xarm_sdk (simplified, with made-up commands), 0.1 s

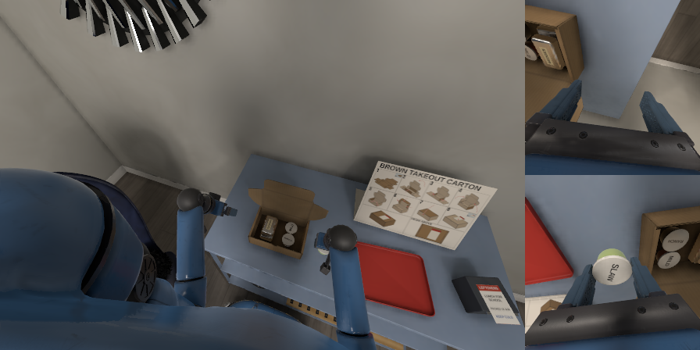R 434 -105 918, 24 2 -97, -9 100 0, 57. L 423 313 962, 42 -13 -90, 3 99 -13, 94. Base. Head 20 52. Camera 101 26 1701, 58 21 -79, 34 -94 0
right.set_servo_cartesian([433.8, -105.0, 918.1, -179.8, 14.0, -174.7])
right.set_gripper_position(514)
left.set_servo_cartesian([422.7, 313.0, 962.3, -172.0, 25.0, -178.4])
left.set_gripper_position(850)
base.move(0.0, 0.0, 0.0)
head.move(20.2, 52.0)

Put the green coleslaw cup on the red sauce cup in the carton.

right.set_servo_cartesian([453.9, -55.1, 916.8, -180.3, 13.8, -175.8])
right.set_gripper_position(481)
left.set_servo_cartesian([422.6, 313.1, 962.2, -171.9, 25.0, -178.4])
